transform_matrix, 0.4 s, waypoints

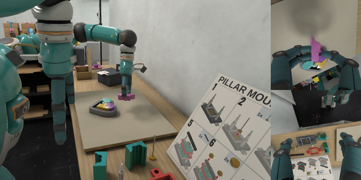R 330 -290 230, 0 0 -100, 0 100 0, 126, tips 0 -75 146, 12 74 147, -12 74 147. L 535 84 90, -6 -20 -98, -29 -93 21, 23, tips 0 22 130, 12 -18 131, -12 -18 131. Base. Camera 375 -671 437, 24 89 -38, 97 -24 5
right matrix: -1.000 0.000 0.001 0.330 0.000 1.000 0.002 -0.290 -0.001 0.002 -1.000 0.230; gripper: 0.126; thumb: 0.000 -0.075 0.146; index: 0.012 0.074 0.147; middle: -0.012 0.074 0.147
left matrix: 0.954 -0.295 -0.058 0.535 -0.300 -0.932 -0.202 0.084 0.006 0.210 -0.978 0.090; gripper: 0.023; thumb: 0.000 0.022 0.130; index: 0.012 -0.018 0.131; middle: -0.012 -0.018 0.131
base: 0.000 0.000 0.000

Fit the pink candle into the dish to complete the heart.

right matrix: -1.000 0.000 0.001 0.330 0.000 1.000 0.000 -0.290 -0.001 0.000 -1.000 0.230
left matrix: 0.913 0.398 0.091 0.471 0.409 -0.891 -0.200 0.097 0.001 0.220 -0.976 0.087; gripper: 0.008; thumb: 0.000 0.016 0.127; index: 0.012 -0.014 0.129; middle: -0.012 -0.013 0.129
